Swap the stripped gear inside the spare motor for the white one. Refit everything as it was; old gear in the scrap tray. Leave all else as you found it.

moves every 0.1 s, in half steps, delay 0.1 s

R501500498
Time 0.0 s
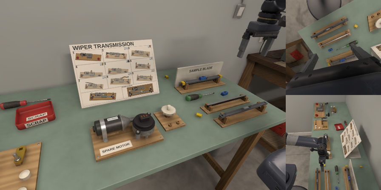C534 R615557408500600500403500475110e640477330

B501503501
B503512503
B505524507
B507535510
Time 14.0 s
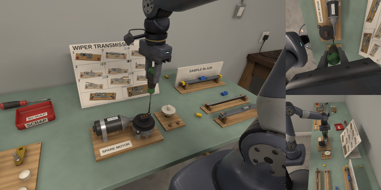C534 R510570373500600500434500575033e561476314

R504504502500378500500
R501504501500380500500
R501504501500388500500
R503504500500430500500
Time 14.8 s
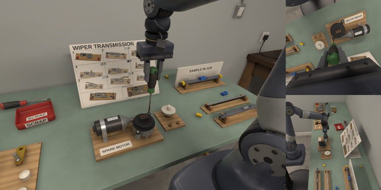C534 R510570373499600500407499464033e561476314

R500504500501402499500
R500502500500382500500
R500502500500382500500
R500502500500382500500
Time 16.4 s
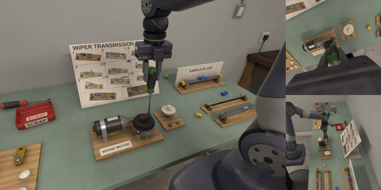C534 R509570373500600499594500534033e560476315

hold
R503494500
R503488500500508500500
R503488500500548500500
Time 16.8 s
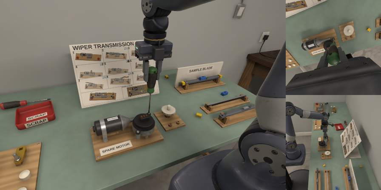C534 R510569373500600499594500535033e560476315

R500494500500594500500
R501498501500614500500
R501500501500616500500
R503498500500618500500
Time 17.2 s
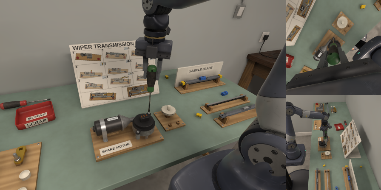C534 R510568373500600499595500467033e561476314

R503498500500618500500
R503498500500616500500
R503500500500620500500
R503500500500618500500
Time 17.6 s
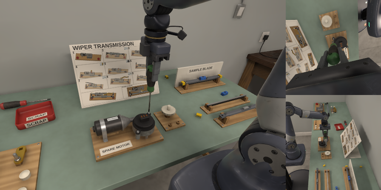C534 R510568373499600500533500406033e561476314

R503498500500618500500
R503498500500620500500
R503500500499618501500
R501500499499618501500
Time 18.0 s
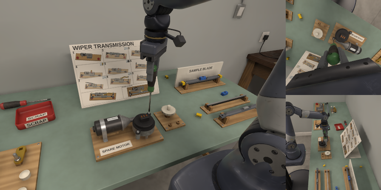C534 R510568373499600501447500415033e561476314

R501498499500618500500
R501498499500618500500
R501498499500618500500
R503500497500618500500
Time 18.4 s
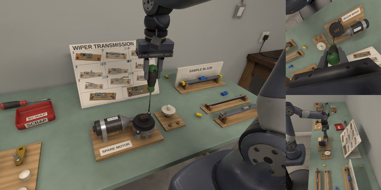C534 R510568373500600501401500489033e561476313

R501500499500618500500
R501498499500618500500
R501498499500616500500
R501498499500620500500
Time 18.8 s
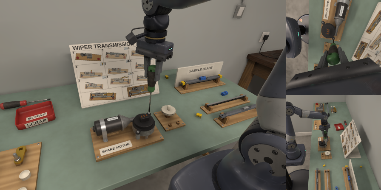C534 R510568373501600501429500571033e561476314

R500498500500610500500
R500500500500568500500
R501500499500522500500
hold
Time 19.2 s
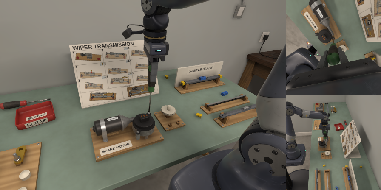C534 R510568373501600500485500599033e561476314

hold
R501506501
R501514501500492500500
R501512501500452500500
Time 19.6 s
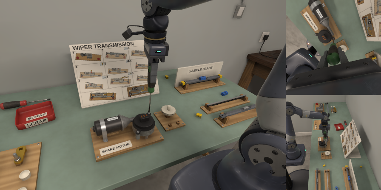C534 R510570373501600500485500599033e561476314

R503504500501406501500
R503504500501386501500
R501504501500382500500
R501504501500380500500
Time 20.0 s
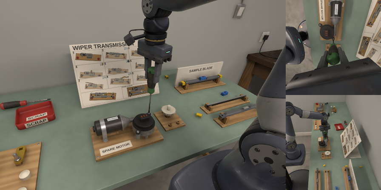C534 R510570373501600501425500567033e561476314

R501504501500382500500
R501504501501382501500
R501504501500380500500
R501504501500380500500
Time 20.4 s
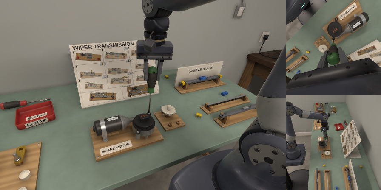C534 R510570373500600501401500483033e561476314

R501504501500382500500
R501504501501382501500
R500504500501380501500
R500504500500380500500
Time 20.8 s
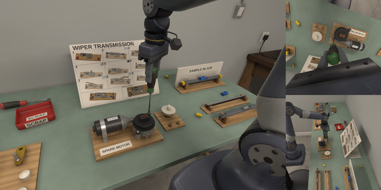C534 R510570373499600500451500413033e561476314

R500504500500380500500
R501504499501382501500
R501504499501382501500
R501504501500382500500
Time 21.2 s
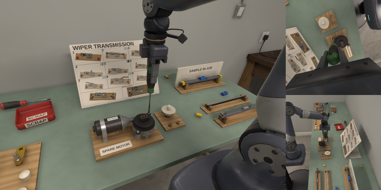C534 R510570373499600500538500407033e561476314

R501504501500378500500
R501504499500380500500
R501504499501380501500
R503504500500382500500
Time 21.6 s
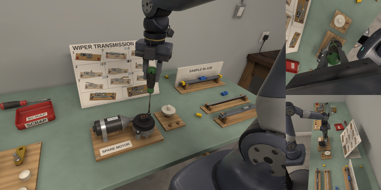C534 R509570373500600499596500473033e560476315

R503502500500390500500
R503496500500432500500
R503488500500482500500
R501488501500544500500
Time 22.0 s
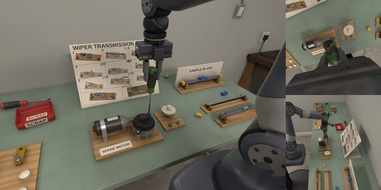C534 R510569373500600499594500534033e560476315

R500494500500594500500
R500498500500614500500
R503498500500618500500
R503498500500618500500
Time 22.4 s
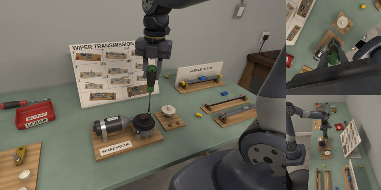C534 R509568373500600499595500468033e561476314

R503498500500620500500
R501500501500618500500
R501500501500620500500
R503498500500618500500
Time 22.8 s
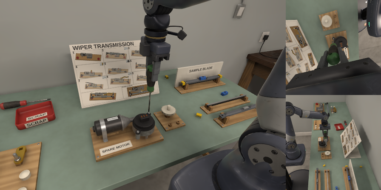C534 R510568373499600500534500406033e561476314

R503498500500618500500
R503500500500618500500
R501500499500618500500
R501498499499620501500
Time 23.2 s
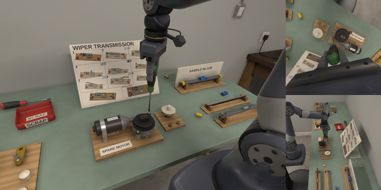C534 R510568373499600501448500415033e561476314

R501498499499620501500
R503498500500618500500
R501498499500618500500
R501500499500618500500
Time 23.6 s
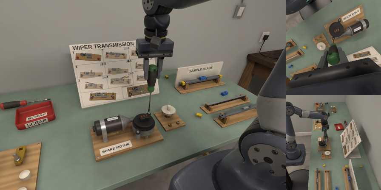C534 R510568373500600501401500489033e561476314

R501500499500618500500
R501498499500618500500
R501498499500620500500
R501498499500620500500
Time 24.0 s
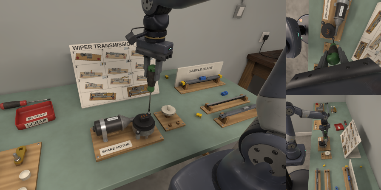C534 R510568373501600501429500571033e561476314

R501500499500610500500
R501500499500568500500
R501498501500524500500
R501498501
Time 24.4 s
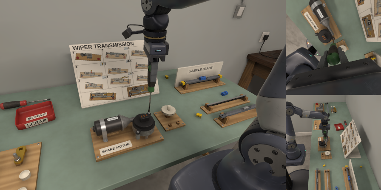C534 R510568373501600500485500599033e561476314

hold
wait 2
R501500499
R503502497
R503508497500502500500
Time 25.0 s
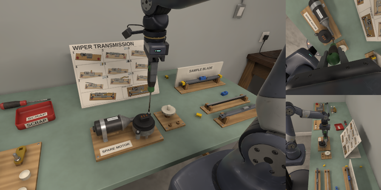C534 R510568373501600500485500599033e561476314

R501512499500494500500
R503508500500450500500
R503506500500406500500
R503504500500384500500
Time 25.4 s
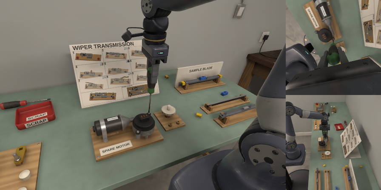C534 R510570372501600501461500592033e561476314

R503504500500382500500
R503504500500382500500
R501504501500380500500
R501504501500380500500
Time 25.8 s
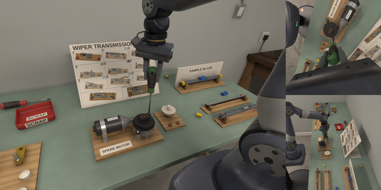C534 R510570373500600501404500528033e561476314

R501504501500380500500
R501504501500380500500
R501504501500382500500
R501504501500382500500
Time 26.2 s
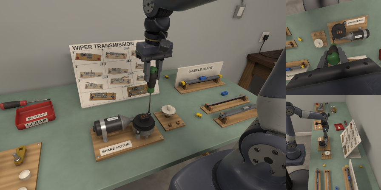C534 R510570373499600501419500442033e561476314

R500504500500380500500
R500504500500380500500
R500504500500382500500
R500504500500382500500
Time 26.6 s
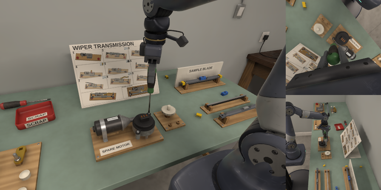C534 R510570373499600500495500400033e561476314

R501504499500382500500
R501504499500380500500
R501504499499378501500
R501504499499382501500
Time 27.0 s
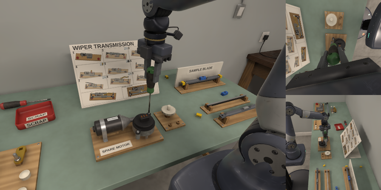C534 R509570373500600499575500433033e561476314

R501504499500382500500
R501504499500382500500
R503502500500388500500
R503496500500430500500
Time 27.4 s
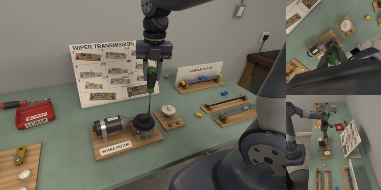C534 R509570373500600499599500516033e560476315

R501488499500482500500
R500486500500544500500
R501494501500594500500
R501498501500614500500
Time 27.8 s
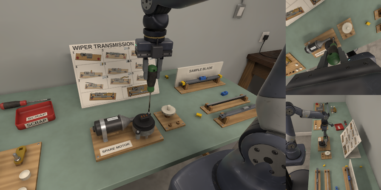C534 R509568373500600499599500511033e561476314

R503500500500618500500
R503498500500618500500
R503498500500616500500
R501498501500618500500
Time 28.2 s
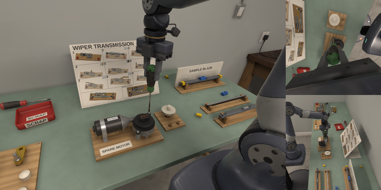C534 R509568373500600499571500429033e561476314

R503500500500616500500
R503500500500618500500
R503498500500620500500
R503498500500620500500
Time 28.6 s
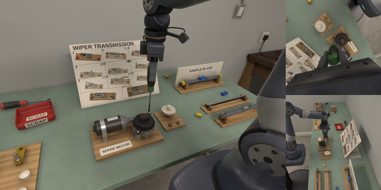C534 R510568373499600500489500401033e561476314

R503500500500618500500
R503500500500618500500
R501498499500618500500
R503498497500620500500
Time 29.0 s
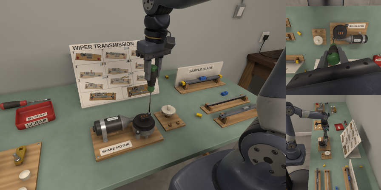C534 R510568373500600501416500446033e561476313

R501498499500620500500
R501500499500616500500
R501500499501616501500
R501498499501620501500
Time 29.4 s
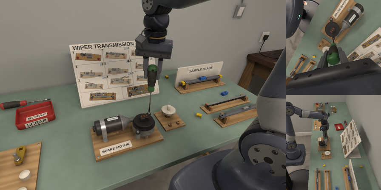C534 R510568373501600501405500533033e561476314

R501498499500618500500
R501500499500618500500
R500500500500612500500
R501498499500566500500
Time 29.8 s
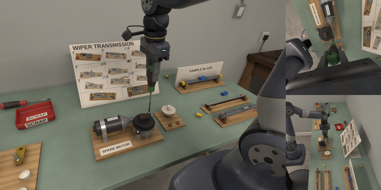C534 R510568372501600501467500594033e561476314

R503498500500522500500
hold
hold
R500498500500500500500
hold
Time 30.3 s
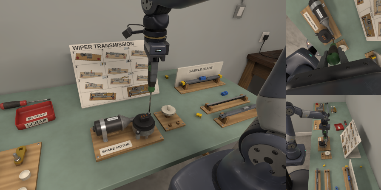C534 R510568372501600500486500599033e561476314

R501504499
R501512499
R503514500500474500500
R503506500500426500500
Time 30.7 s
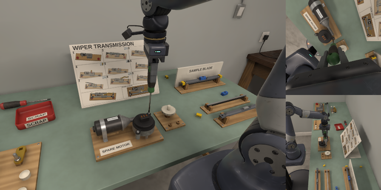C534 R510569372501600500486500599033e561476314

R503504500500392500500
R503504500500382500500
R501504501500382500500
R501504501500380500500
